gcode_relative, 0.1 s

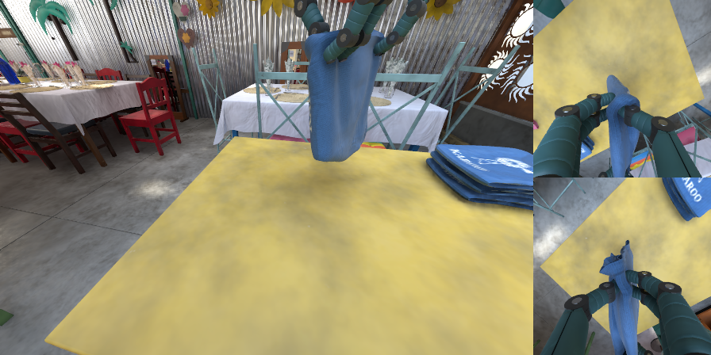R 564 -179 1071, 7 0 -100, -74 -67 -6, 1, tips 0 -6 145, 12 11 147, -12 13 145. L 462 -70 1065, 6 -1 -100, 75 66 4, 0, tips 0 -1 142, 12 -17 146, -12 -19 145. Base. Head 0 35. Camera 196 0 1058, 82 0 -57, 0 -100 0

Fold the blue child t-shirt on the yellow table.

T1 G91 G1 X0.3 Y-5.9 Z-2.3 A-0.1 B0.3 C2.7 S0.4
T2 G91 G1 X-4.6 Y-12.0 Z-2.8 A0.3 B-0.1 C2.9 S0.0
